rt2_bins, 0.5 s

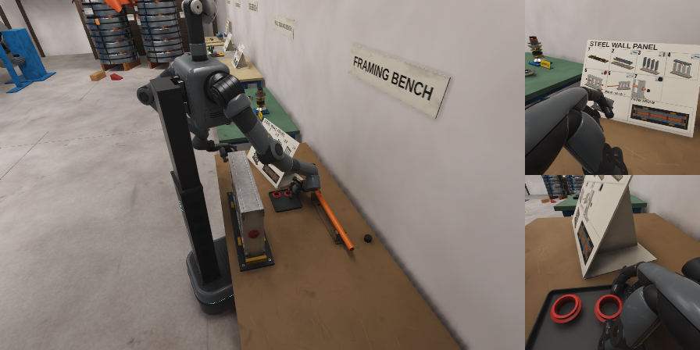R 403 -150 11, -50 29 -81, 60 79 -9, 23, tips 17 19 108, 26 73 109, 6 44 69, -13 40 60. L 196 158 154, 40 -49 -77, -83 -54 -10, 29, tips 17 -15 108, 27 -77 109, 6 -44 75, -13 -41 67. Base. Camera -252 -1154 984, 36 74 -57, 89 -46 -3

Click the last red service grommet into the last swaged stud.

0 128 128 150 128 128 128 234 128 127 128 128 130 128 128 128 128 128 129 129 128 128 128 128 128 128 178 128 128 128 128 128 128 128 128 128 128 128 128 128 128 128
